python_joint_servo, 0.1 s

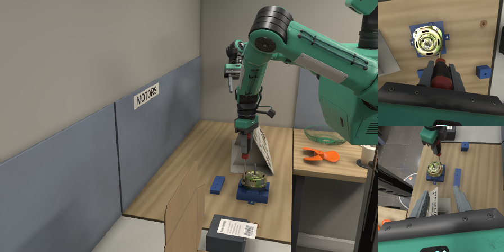R joints 84 86 -78 121 -52 72 -59, 435 -315 1213, 0 67 -74, 100 0 0, 50. L joints 117 -2 -127 108 -66 51 57, 431 -54 1049, -4 5 -100, 56 83 2, 29. Torso joints 769. Base. Camera 660 1187 1563, -1 -95 -32, -100 1 0
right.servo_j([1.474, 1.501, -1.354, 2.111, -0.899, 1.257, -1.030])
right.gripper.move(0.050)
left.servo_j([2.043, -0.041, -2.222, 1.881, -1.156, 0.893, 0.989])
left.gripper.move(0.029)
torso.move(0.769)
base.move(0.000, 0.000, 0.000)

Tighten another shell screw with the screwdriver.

right.servo_j([1.474, 1.501, -1.355, 2.110, -0.899, 1.257, -1.031])
left.servo_j([2.002, -0.023, -2.184, 1.884, -1.238, 0.956, 0.522])
left.gripper.move(0.000)
